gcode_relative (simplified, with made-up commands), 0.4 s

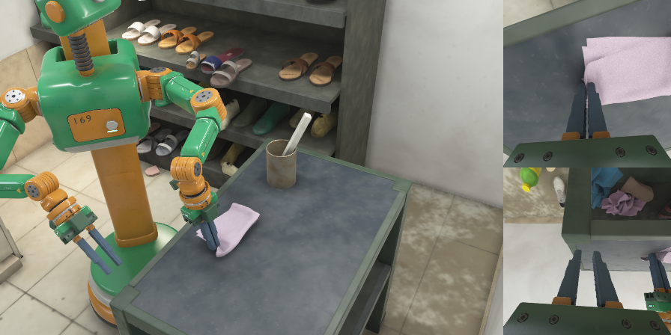R 503 -2 56, 54 49 -68, -64 77 5, 18. L 465 232 15, 7 16 -99, -55 83 9, 2. Camera 1278 155 877, -77 17 -62, 25 97 -4

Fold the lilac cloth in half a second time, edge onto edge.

T1 G91 G1 X0.4 Y-0.4 Z-0.3
T2 G91 G1 X-1.0 Y1.3 Z12.5 A-0.1 B-0.2 C-0.1 S0.0
